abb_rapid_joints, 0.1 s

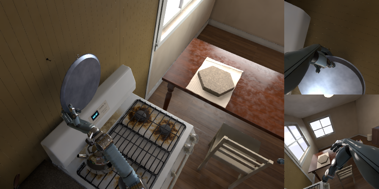R joints 103 41 -11 99 52 -115 102, 483 -47 725, 31 77 -55, 92 -38 -1, 108, tips 16 23 126, 25 155 127, 7 155 127, -11 156 122, -28 156 103. L joints 38 32 72 89 -33 -27 149, 309 826 470, 47 49 74, 25 -87 42, 0, tips 18 -86 124, 25 -100 125, 8 -100 127, -11 -103 122, -21 -65 83. Torso joints 527. Camera -59 264 1351, 56 28 -78, 53 -85 8
T_ROB_R: MoveAbsJ [103.4,41.5,-11.4,98.6,52.3,-115.0,102.1], vmax, fine, tool0;
T_ROB_R: g_MoveTo 108.0;
T_ROB_R: Set_thumb [16.1,22.8,126.3];
T_ROB_R: Set_index [24.9,155.2,127.3];
T_ROB_R: Set_middle [6.5,155.1,127.3];
T_ROB_R: Set_ring [-11.4,155.8,122.5];
T_ROB_R: Set_little [-28.0,155.9,103.0];
T_ROB_L: MoveAbsJ [38.3,31.6,72.2,88.9,-33.3,-27.4,149.4], vmax, fine, tool0;
T_ROB_L: g_MoveTo 0.0;
T_ROB_L: Set_thumb [18.2,-85.6,123.7];
T_ROB_L: Set_index [25.2,-100.3,125.2];
T_ROB_L: Set_middle [7.7,-100.0,127.2];
T_ROB_L: Set_ring [-10.8,-102.8,122.1];
T_ROB_L: Set_little [-20.9,-65.0,83.2];
Set_torso [526.9];

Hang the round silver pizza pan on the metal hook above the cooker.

T_ROB_R: MoveAbsJ [103.4,41.6,-11.4,98.6,52.3,-115.1,102.0], vmax, fine, tool0;
T_ROB_L: MoveAbsJ [34.7,33.6,74.0,90.4,-26.9,-29.0,149.4], vmax, fine, tool0;
T_ROB_L: Set_thumb [20.5,-94.2,119.6];
T_ROB_L: Set_index [24.2,-94.1,122.3];
T_ROB_L: Set_middle [6.9,-93.4,125.0];
T_ROB_L: Set_ring [-11.2,-94.3,119.9];
T_ROB_L: Set_little [-19.8,-65.8,83.1];
